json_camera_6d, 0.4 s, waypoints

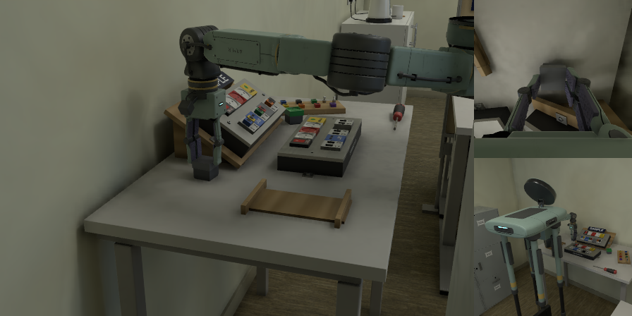R -70 -7 1196, 2 94 35, -89 -14 43, 44. Base. Camera 464, -1 -94 -35
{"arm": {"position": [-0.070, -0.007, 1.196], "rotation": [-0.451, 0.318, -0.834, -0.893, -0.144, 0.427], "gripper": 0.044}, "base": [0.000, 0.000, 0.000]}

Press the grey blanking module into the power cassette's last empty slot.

{"arm": {"position": [-0.055, -0.082, 1.178], "rotation": [-0.568, 0.296, -0.768, -0.823, -0.189, 0.536], "gripper": 0.033}, "base": [0.000, 0.000, 0.000]}
